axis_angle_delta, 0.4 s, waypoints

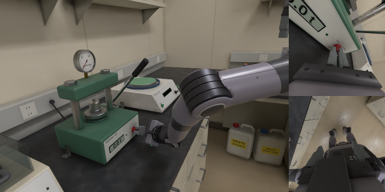R 278 32 1229, 0 0 -100, 0 -100 0, 94. L 430 619 858, 86 43 -28, 49 -50 71, 9. Camera -236 761 1274, 90 -25 -35, -28 -96 -6

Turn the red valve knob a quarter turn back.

right position: 0.0 0.0 0.0
left position: 0.1 0.2 0.2; rotation: -0.76 -0.64 0.09 2.1; gripper: 3.6
